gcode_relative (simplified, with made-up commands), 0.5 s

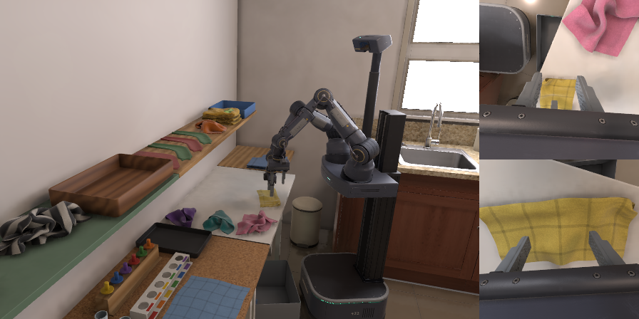R 472 -108 789, -1 0 -100, 0 100 0, 85. L 474 104 942, 0 0 -100, 100 0 0, 49. Base. Camera 808 1821 1670, -7 -94 -33, -100 7 1

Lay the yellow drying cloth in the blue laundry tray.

T1 G91 G1 X-1.0 Y-0.5 Z-25.2
T2 G91 G1 X0.0 Y-0.3 Z0.1
